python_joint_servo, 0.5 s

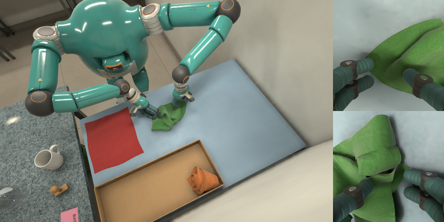R joints 114 31 -98 118 -137 54 77, 410 131 29, 35 47 -81, -47 -66 -59, 36, tips 0 -27 145, 12 26 146, -12 26 146. L joints 115 90 -104 131 -91 68 -1, 381 283 48, -1 3 -100, 41 -91 -4, 34, tips 0 26 145, 12 -25 147, -12 -25 146. Torso joints 403. Base. Camera 804 137 833, -44 7 -89, 25 97 -5
right.servo_j([1.989, 0.548, -1.704, 2.055, -2.390, 0.948, 1.342])
right.gripper.move(0.036)
right.move_thumb(0.000, -0.027, 0.145)
right.move_index(0.012, 0.026, 0.146)
right.move_middle(-0.012, 0.026, 0.146)
left.servo_j([2.005, 1.569, -1.811, 2.293, -1.587, 1.194, -0.026])
left.gripper.move(0.034)
left.move_thumb(0.000, 0.026, 0.145)
left.move_index(0.012, -0.025, 0.147)
left.move_middle(-0.012, -0.025, 0.146)
torso.move(0.403)
base.move(0.000, 0.000, 0.000)

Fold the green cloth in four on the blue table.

right.servo_j([2.004, 0.485, -1.703, 1.937, -2.337, 0.901, 1.295])
right.gripper.move(0.037)
right.move_thumb(0.000, -0.028, 0.145)
left.servo_j([1.950, 1.536, -1.827, 2.278, -1.647, 1.150, -0.001])
torso.move(0.405)
